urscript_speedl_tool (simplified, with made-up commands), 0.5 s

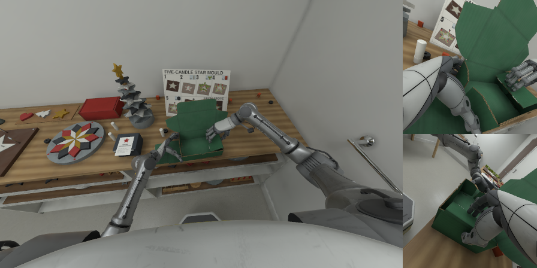R 88 628 425, -16 99 -2, -97 -17 -19, 52, tips 14 25 134, 25 92 136, 6 93 135, -11 90 131. L -103 656 395, 90 43 12, 12 3 -99, 104, tips 6 33 120, 24 -134 119, 6 -132 121, -11 -130 121. Base. Head -4 53. Camera 692, 0 80 59, 100 0 0

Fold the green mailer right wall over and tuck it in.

right: speedl(in_tool([0.002, -0.002, 0.005, 0.00, 0.02, 0.00]), a=5)
right: rq_move(167)
right: set_thumb([0.001, 0.009, -0.003])
right: set_index([0.000, -0.003, 0.000])
right: set_middle([0.000, 0.000, 0.000])
right: set_ring([0.000, 0.000, 0.000])
left: speedl(in_tool([0.000, 0.000, 0.000, 0.00, 0.00, 0.00]), a=5)
left: rq_move(0)
left: set_thumb([0.000, -0.009, 0.006])
left: set_index([0.000, 0.006, 0.004])
left: set_middle([0.000, 0.006, 0.003])
left: set_ring([0.000, 0.003, 0.003])
set_base([0.000, 0.000, 0.000])
set_head([0.00, 0.00])
